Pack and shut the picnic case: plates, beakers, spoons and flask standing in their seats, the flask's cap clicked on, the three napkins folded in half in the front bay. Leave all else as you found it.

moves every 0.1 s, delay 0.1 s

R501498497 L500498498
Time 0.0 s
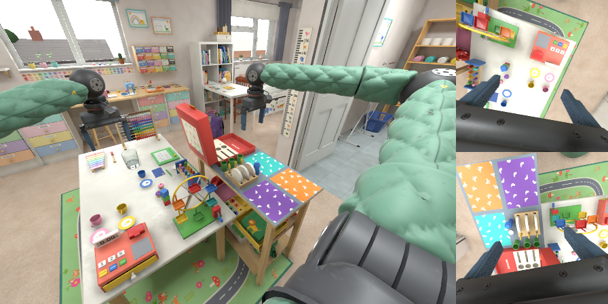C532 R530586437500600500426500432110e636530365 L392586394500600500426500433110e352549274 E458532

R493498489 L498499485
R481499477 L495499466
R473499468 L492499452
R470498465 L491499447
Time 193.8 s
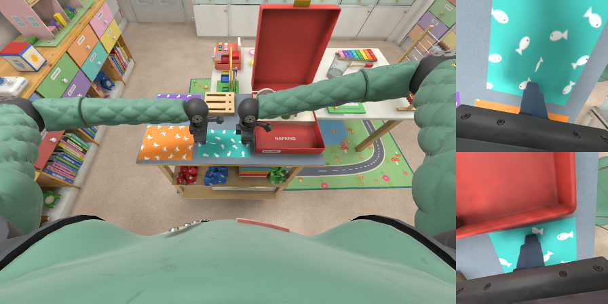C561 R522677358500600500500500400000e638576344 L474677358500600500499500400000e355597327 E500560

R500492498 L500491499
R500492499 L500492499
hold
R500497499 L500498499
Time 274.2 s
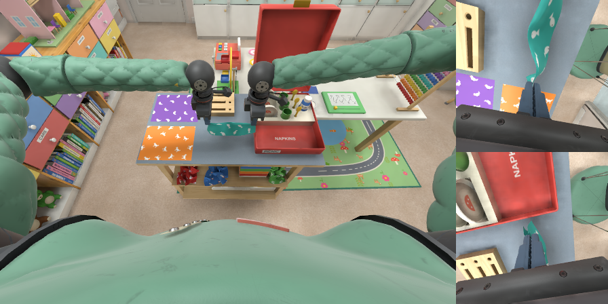C561 R527647362500600500499500400002e647555341 L481646363500600499499499400002e359575339 E500560

R488521498 L488521498
R490521499 L489521498
R491517499 L492517498
R494511499e490507506 L494511499
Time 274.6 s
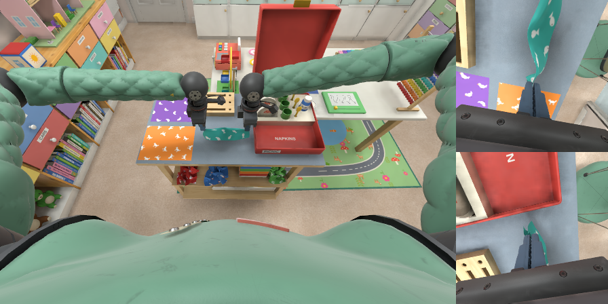C561 R522656362500600500499500400002e641561345 L475655362500600499499499400002e355579334 E500560

R497504499 L497505499501499500500
hold
R501499498
hold
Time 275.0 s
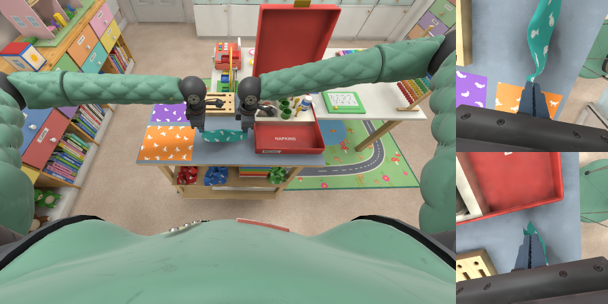C561 R521658362500600500499500400002e639563346 L474658362500600500500500400002e354580332 E500560

hold
hold
R501499499 L501498500
L502498499
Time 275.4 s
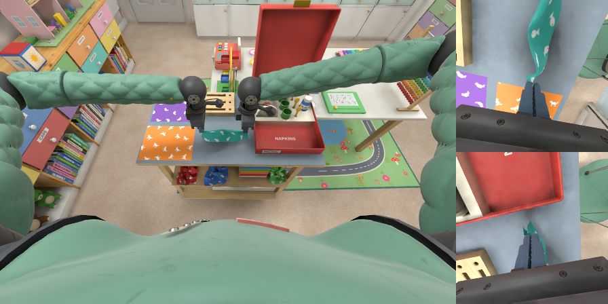C561 R521658362500600500499500400002e639563346 L474658362500600500500500400002e354580333 E500560

hold
L501499499
hold
hold
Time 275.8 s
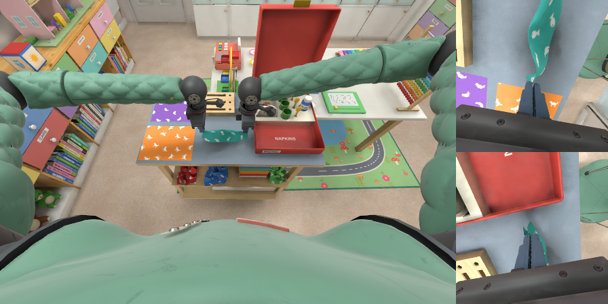C561 R521658362500600500499500400002e639563346 L475658362500600500500500400002e354580333 E500560

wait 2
R501503499 L500503499
R501506499 L500507499
R500507499 L500508499
R500506499 L500506499
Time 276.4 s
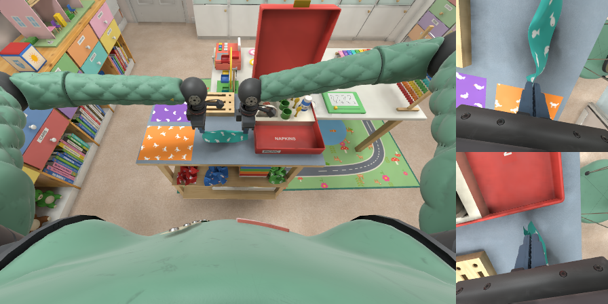C561 R521660362500600500499500400002e639564346 L474659362500600500500500400002e354581333 E500560

R500505496 L500504497
R500503494 L500503494
R500502493 L500502492
R500502494 L501503493e503499503
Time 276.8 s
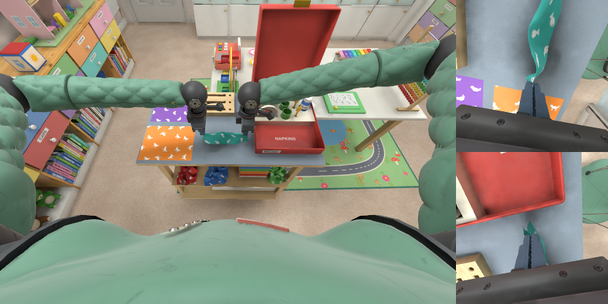C561 R521662360500600500499500400002e639565346 L474662361500600500500500400002e354583332 E500560

R500504496 L501504496e504501503
R500505498 L500505499
R500506499 L500506499
R500505499 L500506499
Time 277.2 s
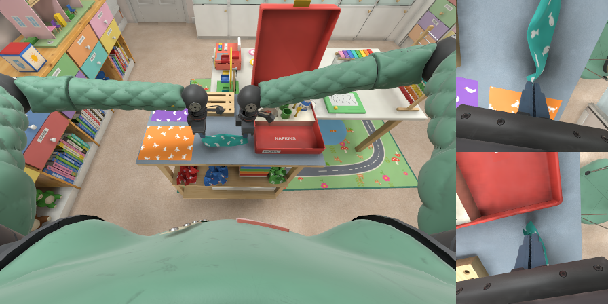C561 R521664359500600500499500400002e639567346 L474664360500600500500500400002e354583332 E500560

R501503499
hold
hold
hold
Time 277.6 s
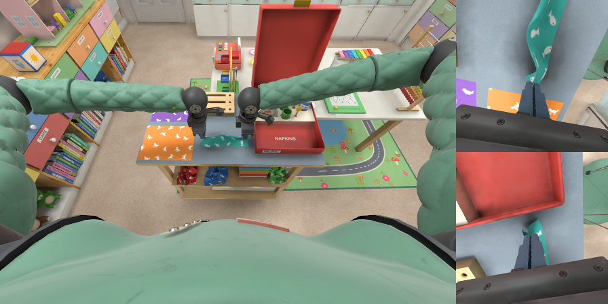C561 R521666359500600500499500400002e639568346 L474666359500600500500500400002e355584332 E500560

hold
R500499499
R500499497 L501500497
R500500494 L501500494
R500501492 L500500492
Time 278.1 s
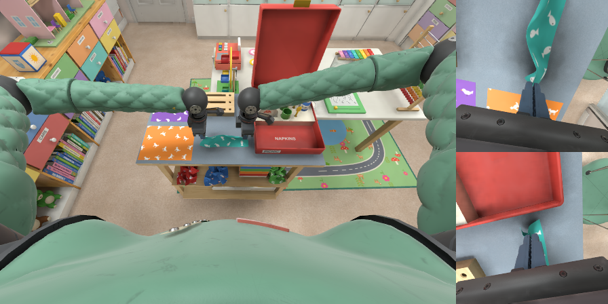C561 R521666359500600500499500400002e639568346 L475666359500600500500500400002e355584332 E500560

R500501492 L500501492
R500501492 L500502493
R500502493 L500502494
R500503495 L500502495
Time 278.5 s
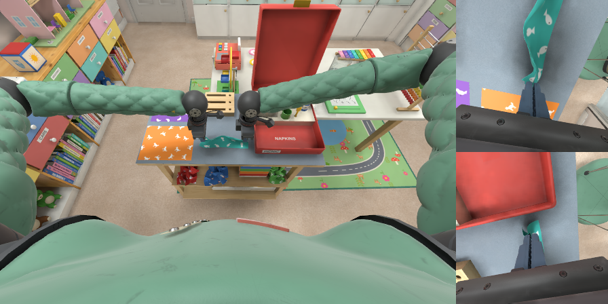C561 R521667356500600500499500400002e639569345 L474667356500600500500500400002e354585332 E500560

R500504497 L500503496
R501504498 L500504497
R501503499e496501502 L501503498
L501501499
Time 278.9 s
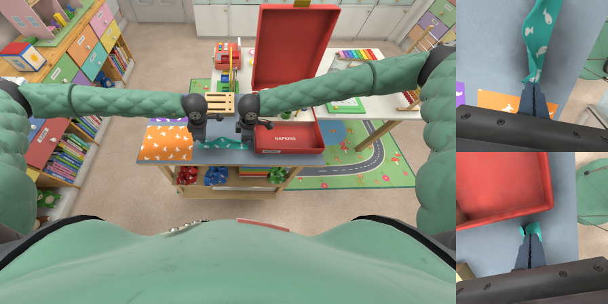C561 R521669355500600500499500400002e639570345 L474669355500600500500500400002e354586331 E500560

R500499499
hold
hold
hold
R500494500 L500494500
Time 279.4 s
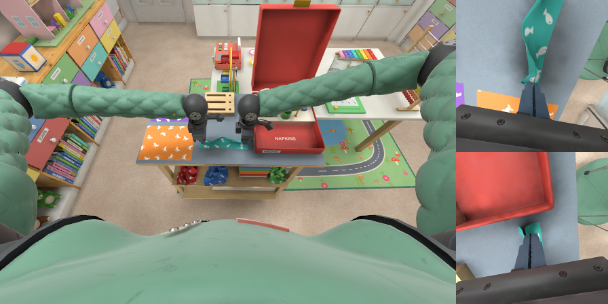C561 R521670355500600500499500400002e639570346 L474670355500600500500500400002e354586331 E500560

R500490502 L500490502
R501486504 L500486504
R501485504 L501484505
R500483505 L501483505
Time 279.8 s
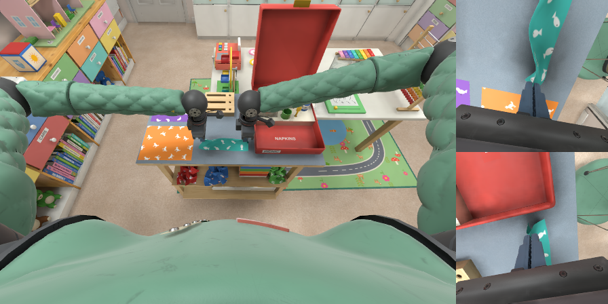C561 R521665356500600500499500400002e639568345 L474666356500600500500500400002e354585331 E500560

R500483505 L501483505
R500482505 L500483505
R500484504 L500483504
R500486503 L500485503
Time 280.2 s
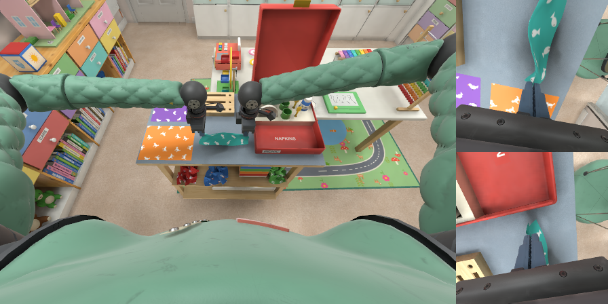C561 R521659358500600500499500400002e640564345 L474659359500600500500500400002e354582332 E500560

R501488502e499493502 L501488502e504492505
L501493501e503495504
R500496500
R500499499
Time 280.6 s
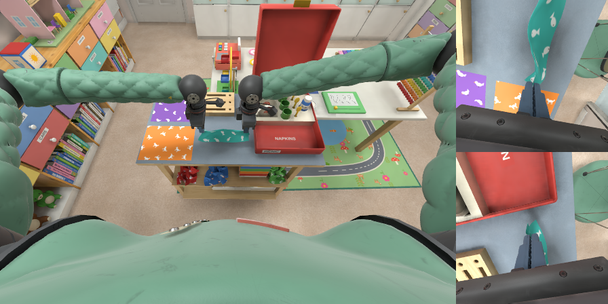C561 R521655360500600500499500400002e640561346 L475655360500600500500500400002e354578333 E500560

L500499499
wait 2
R500500500504500500500 L500500501504500500500
R500501503508500500500 L499501503508500500500
R500502505512500500500 L498502504512500500500
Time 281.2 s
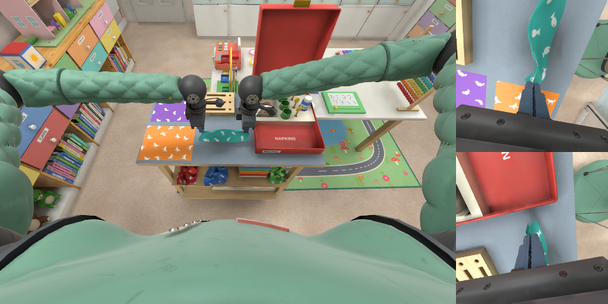C561 R521655360500600502499502400002e640561345 L474655360500600502500502400002e353579333 E500560

R500503507515500500500 L498503506515501500500
R500503507517500500500 L499503507516501500500
R499503507518500500500 L499503508517500500500
R500503507517500500500e495508502 L498503507517500500500
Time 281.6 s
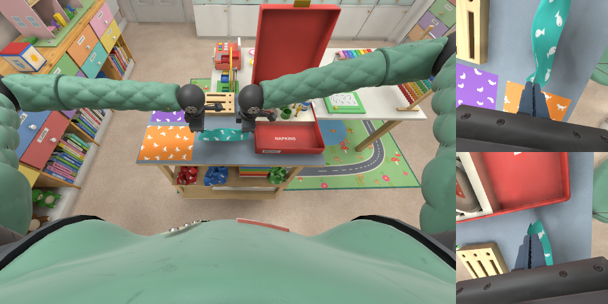C561 R521657363500598522499522402002e640563345 L474657363500598522499522402002e352580331 E500560

R500503507517500500500e495509502 L498503506517500500500
R500504506516500500500e495510502 L498504505516500500500
R500508504515500500500 L498507504515500500500
R499512501513500500500 L499512501513500500500
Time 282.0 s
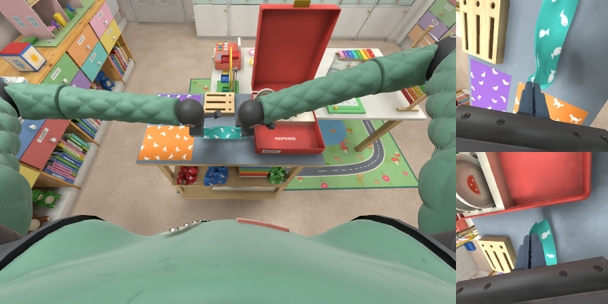C561 R521659366500589545499545411002e639566346 L473659366500590544499544410002e351584329 E500560

R500517497510500500500 L500516498510500500500e503515497
R501516494506500500500 L501517493507500500500e504514498
R501514491504500500500 L501514491505500500500e503511498
R500513488503500500500 L500513488503500500500
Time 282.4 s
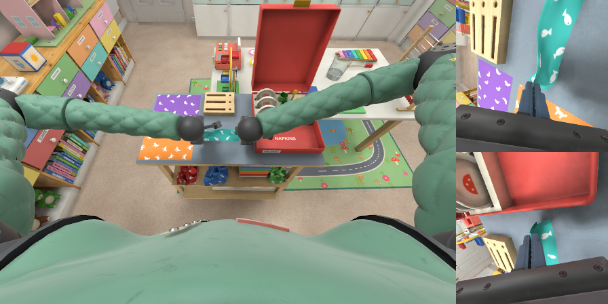C561 R521665366500582557499557418002e637574346 L472665366500582557499557418002e351590327 E500560

R500511488503500500500 L500511488502500500500
R500509488 L500509488502500500500
R500507489501500500500 L502507489e507493510
R500506490501500500500 L502505490e516467529
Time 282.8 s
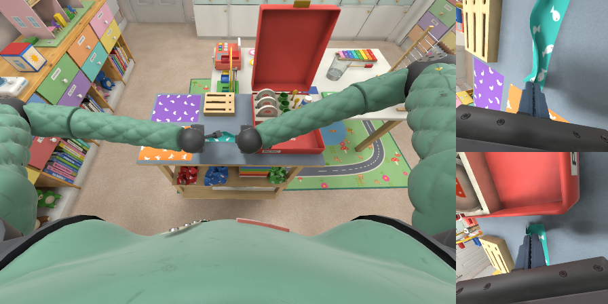C561 R521671361500580561499561420002e635580346 L472671362500580560499560420002e351595325 E500560

R501506490501500500500 L504505490501500500500e525450542
R502505491501500500500 L500505491e531443543
R501502494 L498502494e523460528
Le510483511
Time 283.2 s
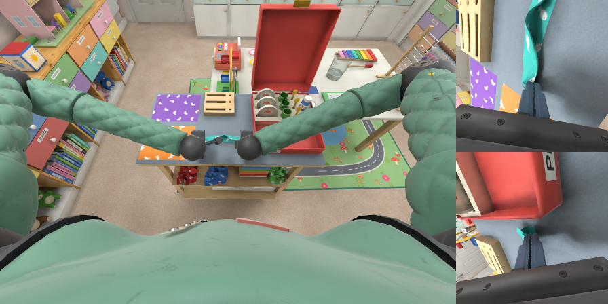C561 R521674357500579562499562421002e635583345 L473674358501579562499562421002e361577339 E500560

hold
hold
R500499499
hold
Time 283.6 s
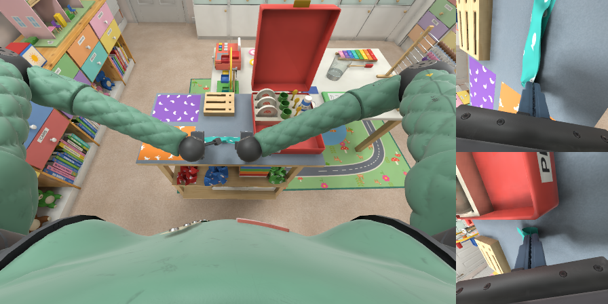C561 R521674357500579562499562421002e634583345 L472674357501579561499561421002e363572342 E500560

R501499499
hold
hold
hold
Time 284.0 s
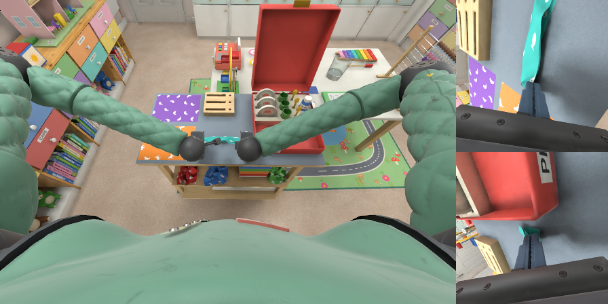C561 R521674357500579562499562421002e634583345 L472674357500579561499561421002e363572342 E500560

R500499499500500500510 L500499499500500500510
hold
R500498499 L500498499
hold
R500498499501500500510 L500498499501500500510
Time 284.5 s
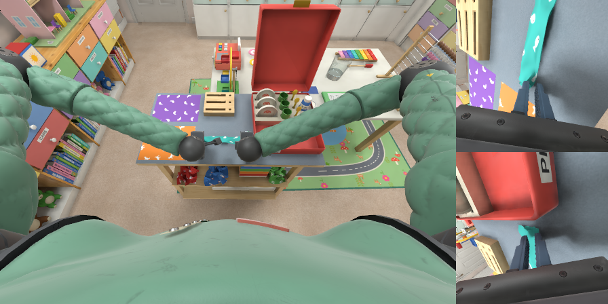C561 R521674357500579561499561421012e634583345 L472674357500579561499561421012e363572342 E500560

hold
R500499498
hold
hold
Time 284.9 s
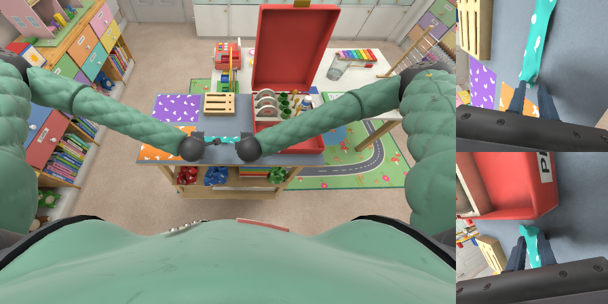C561 R521674357500578562499562422022e634584345 L472674357501579562499562421022e362573342 E500560

R501498499 L501498498
R501494496499500500500 L501494495499500500500
R500489493498500500500 L501490492498500500500
R500486491497500500500e501490502 L500486491498500500500
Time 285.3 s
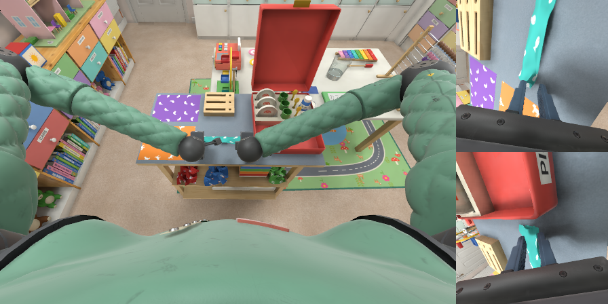C561 R521672356500579561499561421022e635583345 L472672356501579561499561421022e362572342 E500560

R500485492496500500500 L500485492497500501500
R500487495493500500500 L501488495493500501500
R500491499489500500500 L501491499488500500500
R501493504486500500500 L501492503486500500500
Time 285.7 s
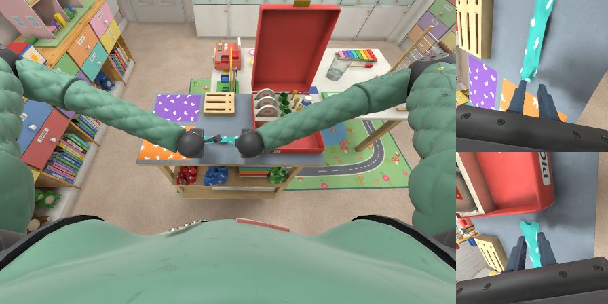C561 R521667353500584554500554416022e636579346 L473667354500584554499554416022e361568342 E500560

R500493506484500500500 L501492505484500500500e498475502
R500493505484500500500 L500493506484500500500e502475503
R500491506484500500500 L500492507483500500500e501478502
R501491506483500500500e503483501 L500491506483500500500e501481503
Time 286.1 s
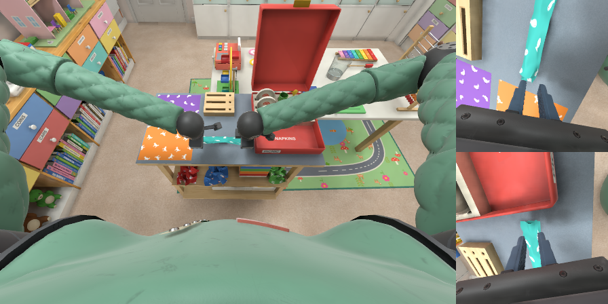C561 R521665356501594534500534406022e638572345 L472665356500594534499534406022e360559342 E500560

R501492506484500501500e502485501 L500491505484499500500
R500491505484500501500 L500491505484500500500
R500492504485500500500 L500492504485500500500
R500493504488500500500 L501493504488500500500
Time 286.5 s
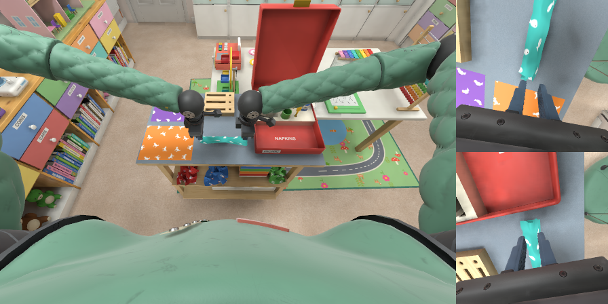C561 R521661359500599510499510401022e639565346 L472661359500600510499510401022e360551342 E500560

R500495502492500500500 L501494503492500500500
R500496500496500500500 L500497500496500501500
L500498499
L500499499500500500500
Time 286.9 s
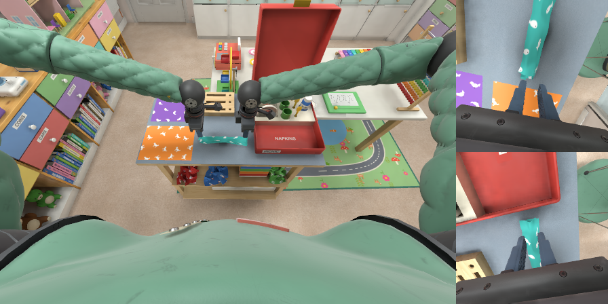C561 R521660359500600500499500400022e639563346 L473660360499600500499500400022e361549342 E500560

hold
R500500500500500500503
R501505500
R502510499
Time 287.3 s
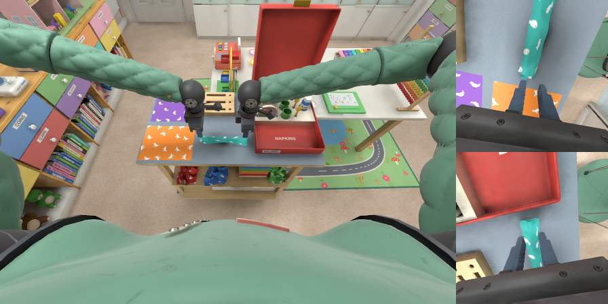C561 R521660360500600500499500400025e639563346 L472660360500600500499500400022e361549343 E500560

R503516499
R504519500501500500505
R504521499e498511500
R504520500
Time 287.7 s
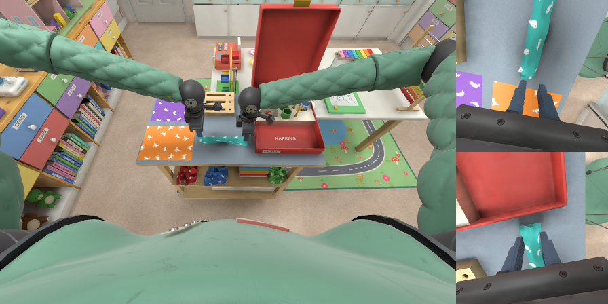C561 R522668360500600500499500400030e639567345 L472660360500600500499500400022e361549342 E500560

R503516500
R502511499
R501505499
hold
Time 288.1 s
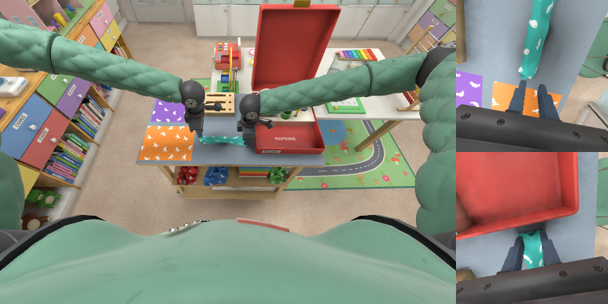C561 R523675360500600500499500400030e639571345 L472660360500600500499500400022e361549342 E500560

hold
hold
R501501498
R501503497
R501504497
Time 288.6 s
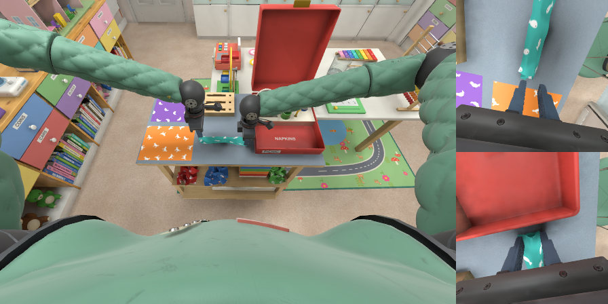C561 R523675360500600500499500400030e639572345 L472660360500600500499500400022e361549343 E500560

R500505498
R500505499
R500504499
R500503499500500500503
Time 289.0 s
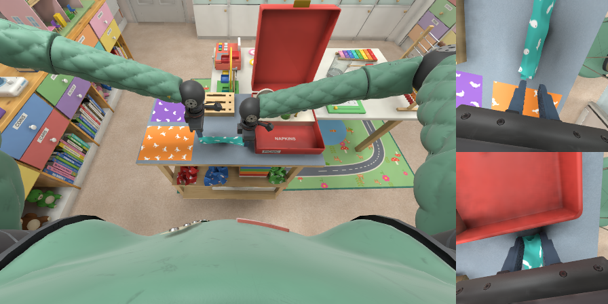C561 R523677359500600500499500400030e638573345 L472660360500600500499500400022e361549343 E500560

R500503499500500500507
L501499499
hold
hold
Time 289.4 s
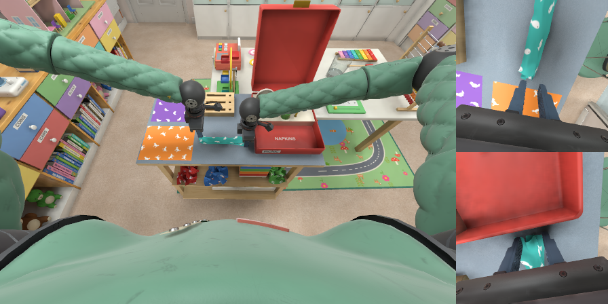C561 R523678360500600500499500400037e638573345 L473660360500600500499500400022e361549343 E500560

R501502499500500500506
hold
R501502499500500500506
hold
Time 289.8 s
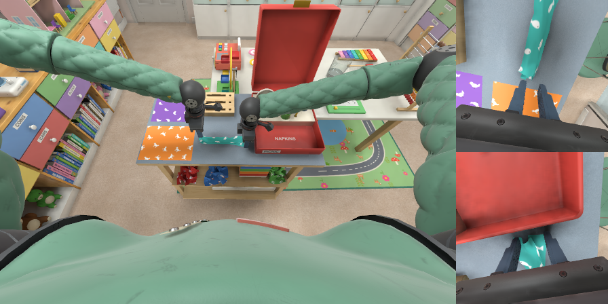C561 R523677360500600500499500400048e639573345 L473660360500600500499500400022e361549343 E500560

R500502499500500500506
hold
R500502499500500500506
hold
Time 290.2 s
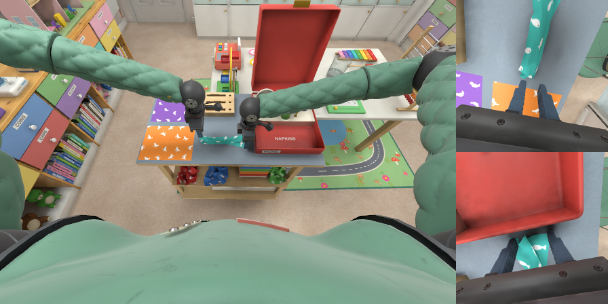C561 R523677360500600500499500400059e639573345 L473660360500600500499500400022e361549343 E500560

R501502499500500500506
hold
R501502499500500500505
hold
